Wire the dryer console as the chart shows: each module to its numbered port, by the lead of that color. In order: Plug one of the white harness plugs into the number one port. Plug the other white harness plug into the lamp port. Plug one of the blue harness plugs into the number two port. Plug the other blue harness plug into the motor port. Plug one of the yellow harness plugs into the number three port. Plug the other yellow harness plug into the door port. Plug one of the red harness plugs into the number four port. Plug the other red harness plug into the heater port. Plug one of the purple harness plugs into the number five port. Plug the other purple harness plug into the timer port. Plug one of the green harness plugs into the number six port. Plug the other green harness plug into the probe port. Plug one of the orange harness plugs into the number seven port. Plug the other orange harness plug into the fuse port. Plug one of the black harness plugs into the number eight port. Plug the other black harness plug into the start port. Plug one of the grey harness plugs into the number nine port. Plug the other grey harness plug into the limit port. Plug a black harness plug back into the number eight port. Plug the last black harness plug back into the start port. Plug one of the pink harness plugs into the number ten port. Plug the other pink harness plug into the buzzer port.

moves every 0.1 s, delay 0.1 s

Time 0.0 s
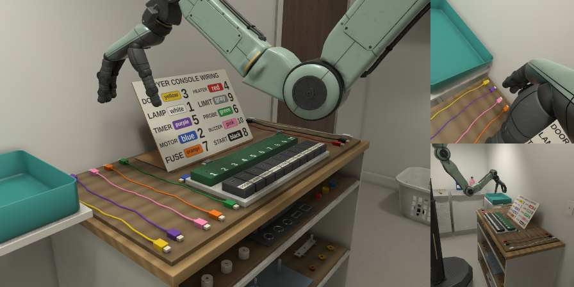C518 R452535447500600500406500535115t519487648i527625649m505626650r484626645e545523405

hold
Rm500498500
Ri497500500m500477498r500488501
Ri495500500m501448482r500451492
Ri493500499m502436455r502430465
Rm502454450r503441438
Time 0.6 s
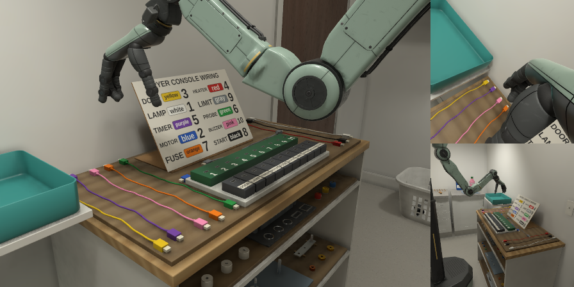C518 R452535447500600500406500535098t519487648i523624649m506585639r483591643e545523405

Rm502481465r504473445
hold
Rm500498492r500500491
Ri500501500m500499494
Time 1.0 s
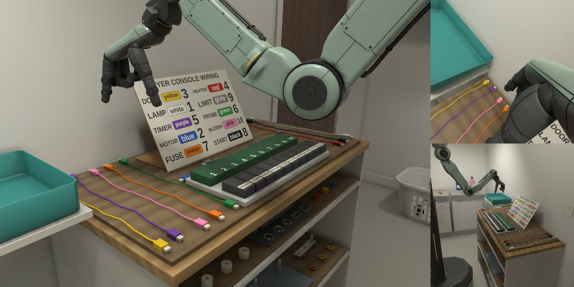C518 R452535447500600500406500535081t520487647i520621650m508553595r487548581e545523405

R504501502t500503501i500497500m500500496
R511502505500499500500t500505501i500496500
R522503511501499499500t500504501i500495500
R534505517501498499500t500504500i500495500
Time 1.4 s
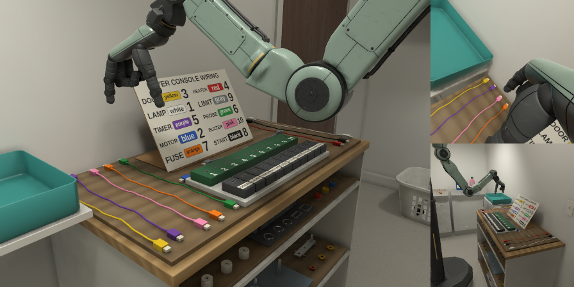C518 R455535449500600500406500534075t520491649i520617650m508552590r487548580e547523405

R544508522501498499500t500505500i500495500
R552509526501498498500t500505500i500495500
R556510528501498498500t500505500i500495500
R557510529501498497500t500505500i500495500
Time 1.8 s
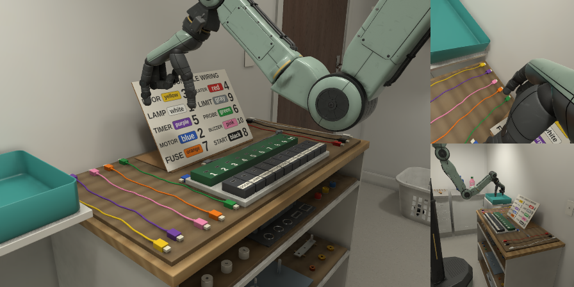C518 R475539459502600502405501531066t520497649i520610650m508553590r487548580e557528406

R556510529500498497500t500505500i500495500
R556510529500499497500t499505500i499495500
R557510529500500497500t499505500i499495500
R557510528t500505500i500495500
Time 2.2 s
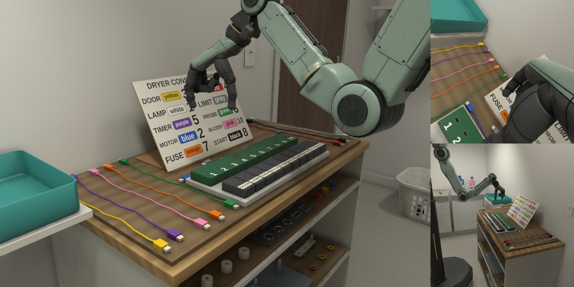C518 R501543472504600503404503529056t519503649i519604650m508553590r487548580e570532408

R556509529499500498500t500505500i500495500
R556510529t500504500i500495500
R556510529499500498500t500505500i500495500
R557510529498500498500t500505500i500495500
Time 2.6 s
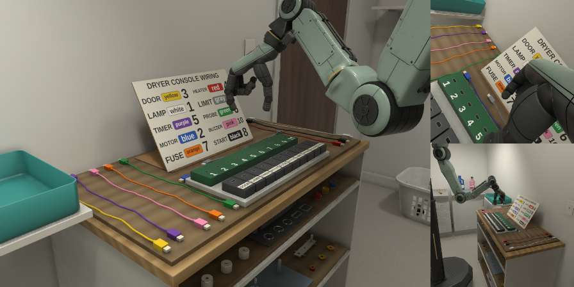C518 R526548485506600502404505529047t519509649i519598650m508553590r487548580e579533411

R557509530498501499500t500505500i500495500
R557510530498501500500t500505500i500495500
R557509529497500500500t500505500i500495500
R557509529496500501500t500505500i500495500
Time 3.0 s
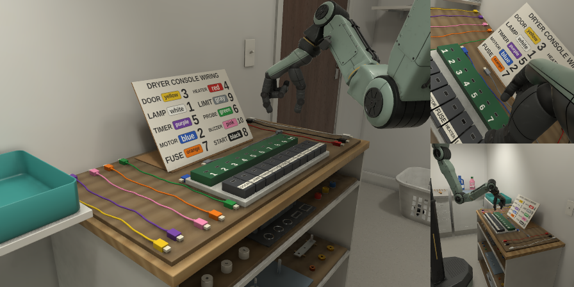C518 R551552497506600498405506529038t519515649i519592650m508553590r487548580e587531417

R557509530496500502500t500505500i500495500
R557510529496500503500t500504500i500495500
R554509527497500503500t500504500i500495500
R547507524498501503500t500504500i500495500
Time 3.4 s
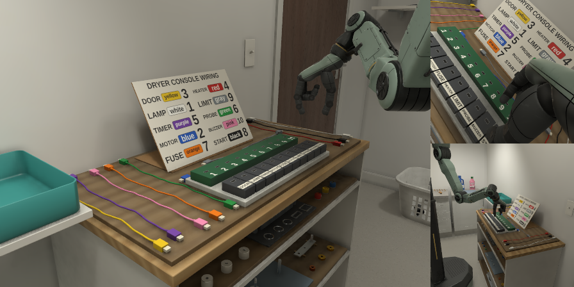C518 R576556510501600492404503528030t519520649i520586650m508552590r487548580e597526428

R535505518500501502500t500505500i500494500
R523503511500501501500t500505500i500494500
R512502506500501500500t500505500i501494500
Rt500505500i501494500
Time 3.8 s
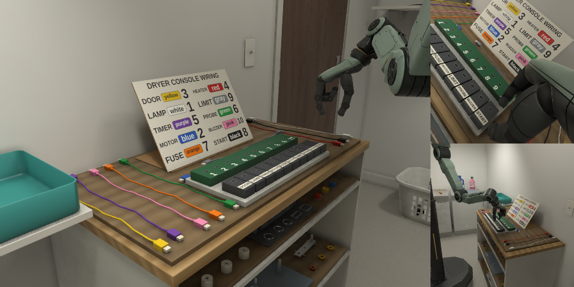C518 R590559517497599490404500530021t519526649i520579650m508552590r487548580e606520436

Rt500505500i501494500
Rt500505500i500494500
Rt500505500i500494500
Rt500505500i500495500
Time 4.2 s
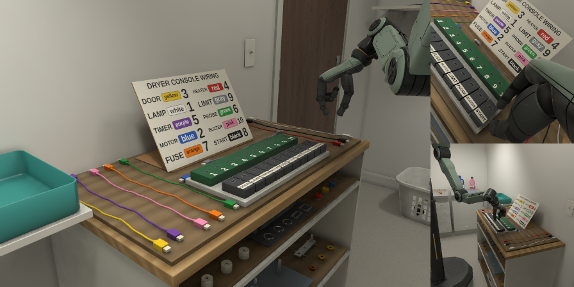C518 R590559518497599490405500530012t519531649i521572650m508553590r487548580e606519436

Rt500505500 B500500503
Rt500506500i500498500 B500500508
Rt500506500 B500500514
Rt500506500 B500500520
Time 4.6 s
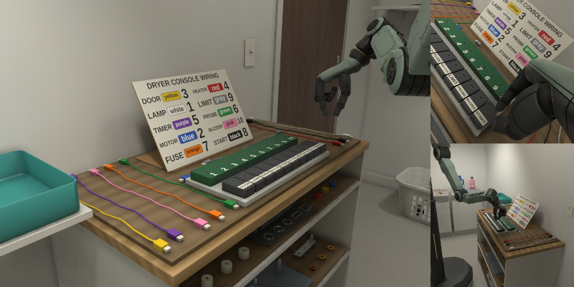C518 R588559517497599490404500528003t520538649i522568651m508553590r487548580e605519436

Rt500506500 B500500525
Rt500503499i500497499 B499500531
Rt500503500i500500499 B499500536
Rt500501500i500501500 B499500541
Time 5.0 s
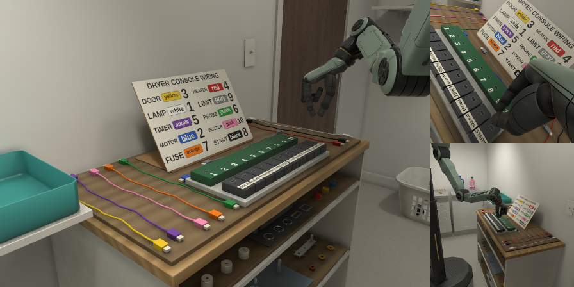C518 R576559515498599490402500520000t520544648i522566650m508553590r487548580e601519436

R499499499 B500500546
B500500550
B499500554
B499500557
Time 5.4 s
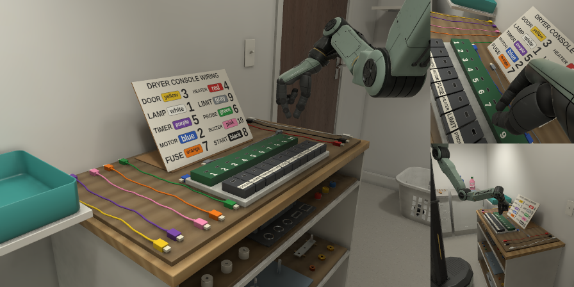C518 R555559507500599490400500506000t520545649i522568650m508553590r487548580e592520433

R500500500 B499500560
B499500563
B499500565
B499500567
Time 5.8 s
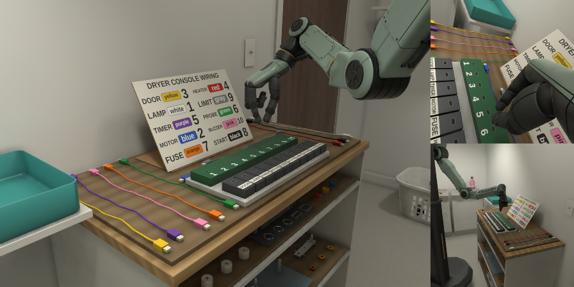C518 R531559494502599490401500487000t520545649i522568650m508553590r487548580e581519428

B499500568
B499500569
B499500569
B499500569
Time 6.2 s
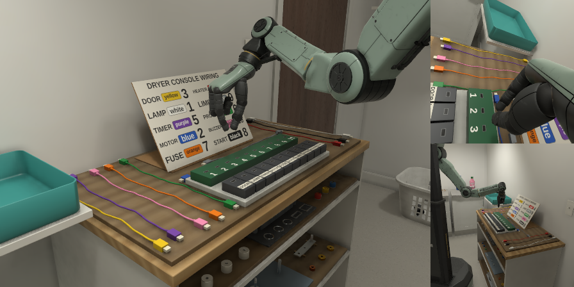C518 R507559474504599491406500466000t520545649i522568650m508553590r487548580e570519420

B499500567
B499500566
B499500564
B499500562
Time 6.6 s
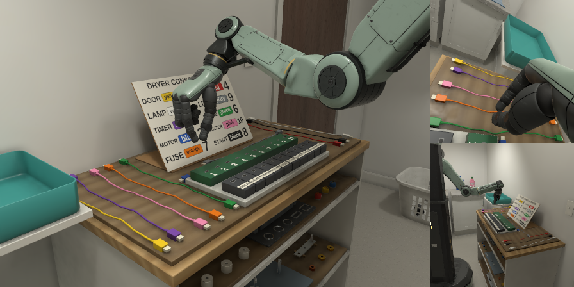C518 R488559450506599492415500448000t520545649i522568650m508553590r487548580e561519410

B499500558
B500500556
B500500552
B499500547
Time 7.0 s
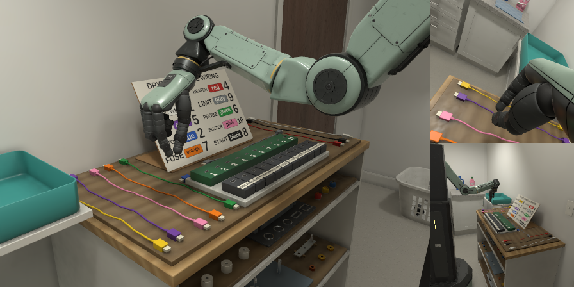C518 R476559426507599493425500433000t520545649i522568650m508553590r487548580e554519400

R501500500 B499500543
B499500538
B500500533
R500500501 B500500528
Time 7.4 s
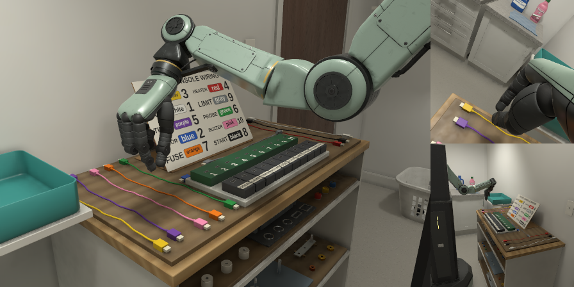C518 R471559409508599494434500425000t520545649i522568650m508553590r487548580e551520391

B500500523
B499500516
R501499501 B500500510
B500500505
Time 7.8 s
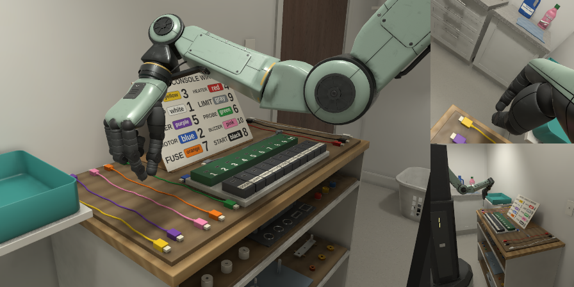C518 R468559400508599494439501421000t520545649i522568650m508553590r487548580e550519387

R500500500 B498500501
B495500500
B491500500
B486500500
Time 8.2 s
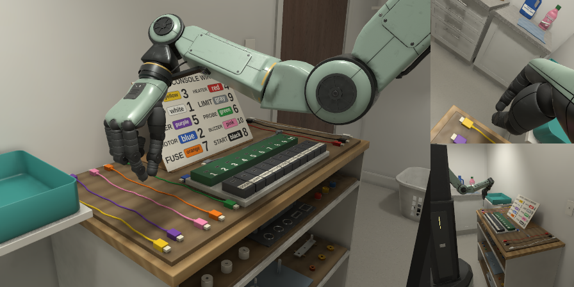C518 R469559400508599494440501420000t520545649i522568650m508553590r487548580e550519387

B481500499
B478500500
B474500500
B470500500
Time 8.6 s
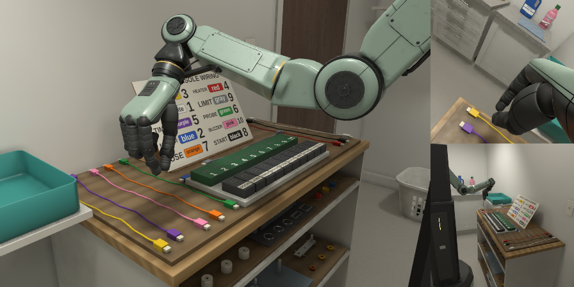C518 R475559407508599494440500420000t520545649i522568650m508553590r487548580e555519393

B466500501
B462500501
B459500501
B456500500
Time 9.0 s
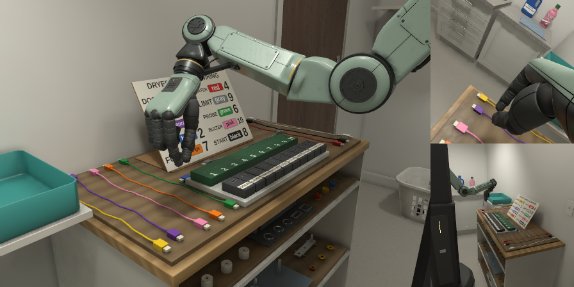C518 R485559419508599494440500420000t520545649i522568650m508553590r487548580e565519404

B452500500
B449500500
B447500501
B444500501
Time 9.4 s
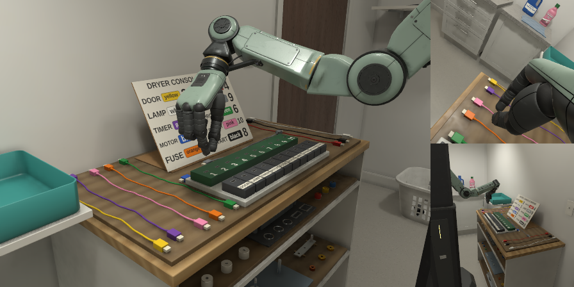C518 R498559435508599494440500420000t520545649i522568650m508553590r487548580e578519420

B442500501
B440500501
B438500500
B437500500
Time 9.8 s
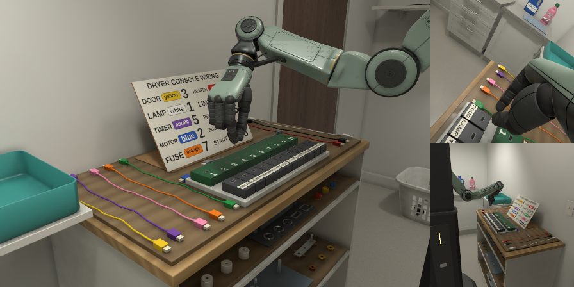C518 R515559455508599494440500420000t520545649i522568650m508553590r487548580e595519440

B435500501
B434500501
B434500501
B434500500
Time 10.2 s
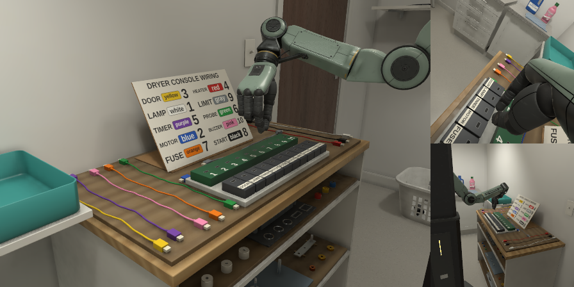C518 R534559477508599494440500420000t520545649i522568650m508553590r487548580e613519462

B433500500
B434500501
B434500501
B435500501
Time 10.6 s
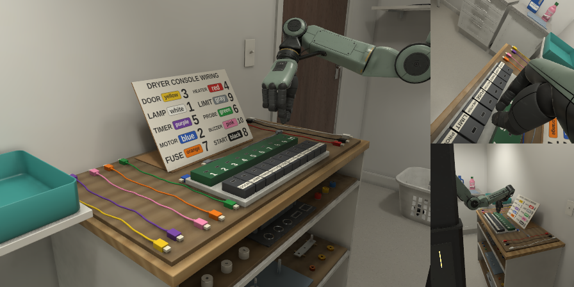C518 R552559499508599494440500420000t520545649i522568650m508553590r487548580e632519484

B436500501
B438500501
B439500500
B441500500
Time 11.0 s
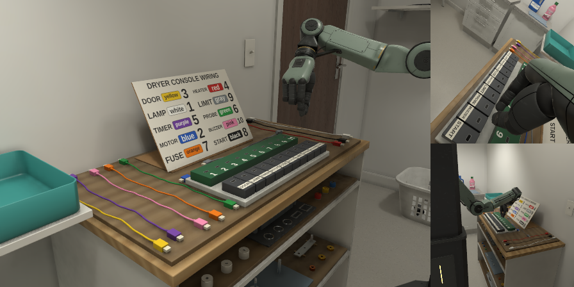C518 R570559521508599494440500420000t520545649i522568650m508553590r487548580e650519506

B443500500
B445500501
B448500501
B450500501
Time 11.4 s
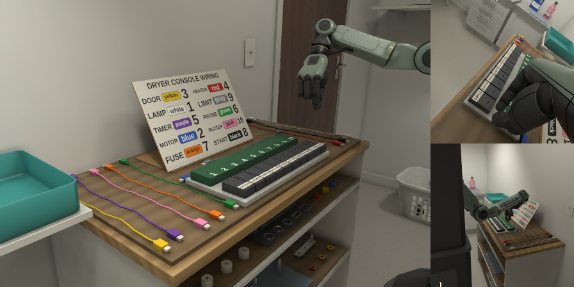C518 R586559540508599494441500420000t520545649i522568650m508553590r487548580e666519526

B453500500
B457500500
B460500500
B463500500
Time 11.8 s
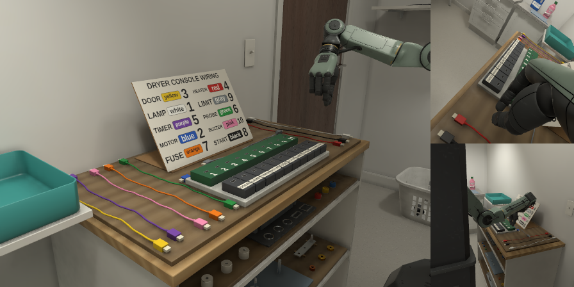C518 R599559555508599494441500420000t520545649i522568650m508553590r487548580e679519542

B467500500
B471500501
B476500501
B480500500
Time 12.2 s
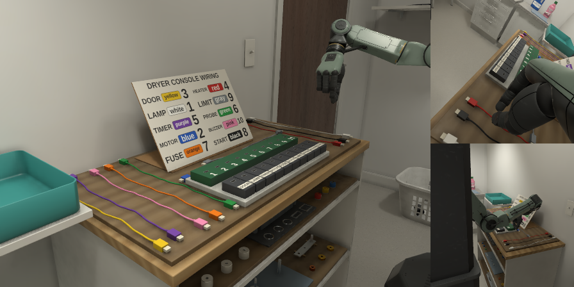C518 R608559566508599494441500419000t520545649i522568650m508553590r487548580e689519553

B483500500
B487500500
B492500500
hold
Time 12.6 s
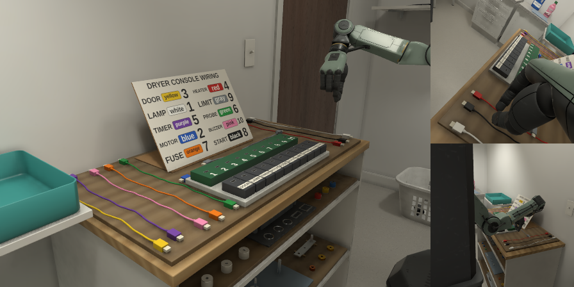C518 R612559571508599494441500419000t520545649i522568650m508553590r487548580e694519559

hold
hold
hold
hold
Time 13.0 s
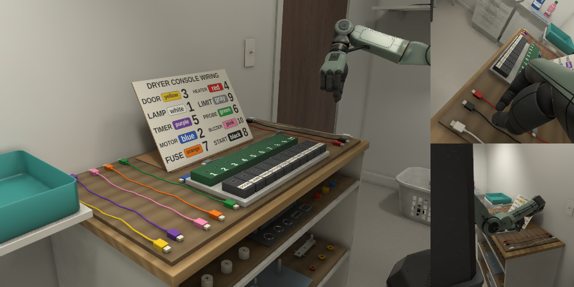C518 R612559571508599494441500419000t520545649i522568650m508553590r487548580e694519560

R503506501500500502500
R505514500501500503500
R508525499502501504500
R509533500502501505500
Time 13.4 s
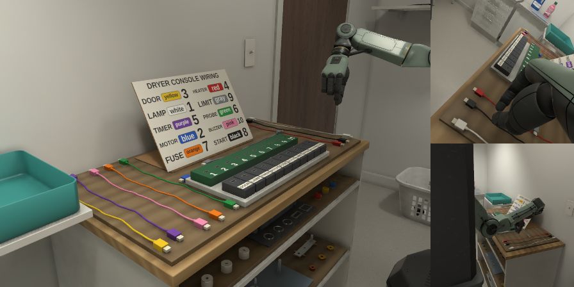C518 R614563571505600495441499419000t520545649i522568650m508553590r487548580e696521559

R509538501501501503500
R507538502
R504532501499502498500
R501525500498502496500
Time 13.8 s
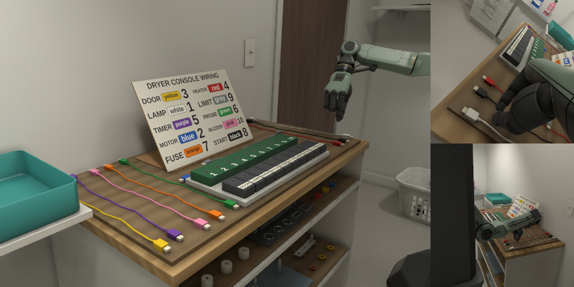C518 R617579572503600496439498420000t520545649i522568650m508553590r487548580e703525556

R500516500499501496500
R500509500499501497500
R500503500
hold
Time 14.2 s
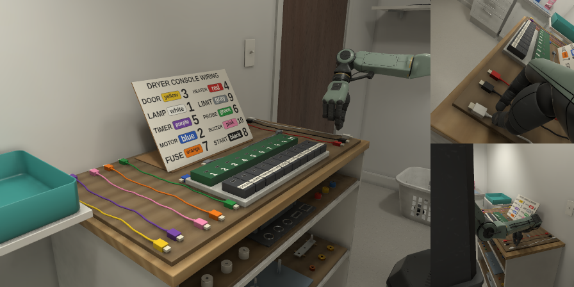C518 R617586572508599493438500422000t520545649i522568650m508553590r487548580e701524557

hold
R500506500
R500511501
R503514500
R506513497
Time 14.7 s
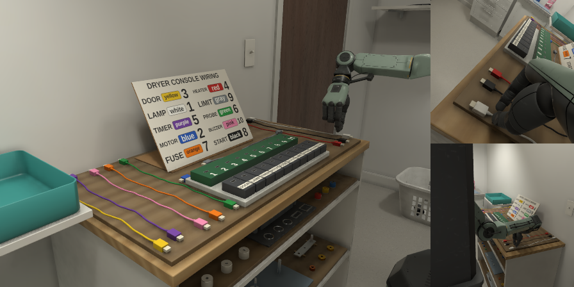C518 R617588572508599493438500422000t520545649i522568650m508553590r487548580e700524558

R512509492
R516502488
R519500485500501501500
R520500484500502501500
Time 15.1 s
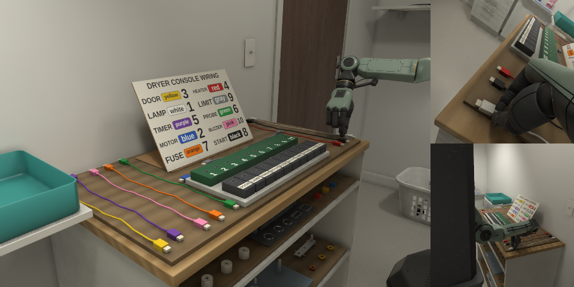C518 R622592569508599494438500422000t520545649i522568650m508553590r487548580e705527555

R520501484500502500500
R519501484500502499500
R518501485
R518502486500501499500
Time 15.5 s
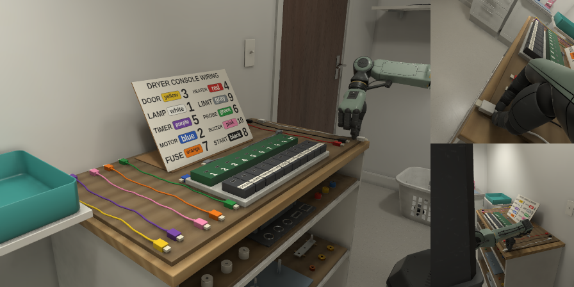C518 R630592562507600494435500424000t520545649i522568650m508553590r487548580e716533548

R515504488
R512505490
R508504493
R505503495
